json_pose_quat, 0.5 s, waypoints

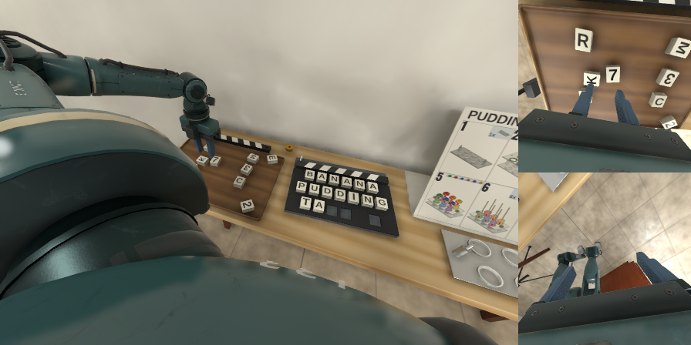R 307 -300 246, 0 1 -100, 0 -100 -1, 110. L 317 531 72, -2 0 -100, 26 -96 0, 39. Base. Head 45 47. Camera 85 56 509, 48 48 -73, 70 -71 0
{"right": {"position": [0.307, -0.300, 0.246], "rotation": [0.003, -1.000, 0.000, -0.001], "gripper": 0.110}, "left": {"position": [0.317, 0.531, 0.072], "rotation": [0.001, -0.991, -0.133, 0.010], "gripper": 0.039}, "base": [0.000, 0.000, 0.000], "head": [0.782, 0.826]}

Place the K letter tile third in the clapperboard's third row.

{"left": {"position": [0.309, 0.557, 0.049], "rotation": [0.004, -0.984, -0.175, 0.013]}}
